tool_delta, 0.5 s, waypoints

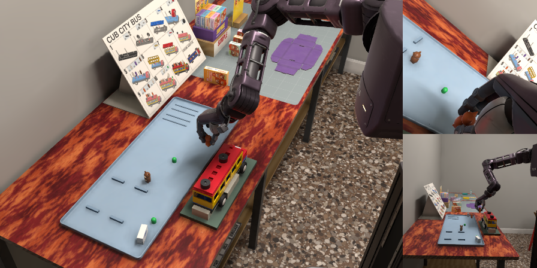R 22 862 962, 0 100 1, -80 0 61, 11, tips 13 25 105, 21 48 106, 6 49 105, -9 35 48, -18 34 44. Base. Camera 987, 0 66 75, 100 0 0

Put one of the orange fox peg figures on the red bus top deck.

R595423478500501457489t501510497i499495498m500495498r500500500l500500500 B500500500
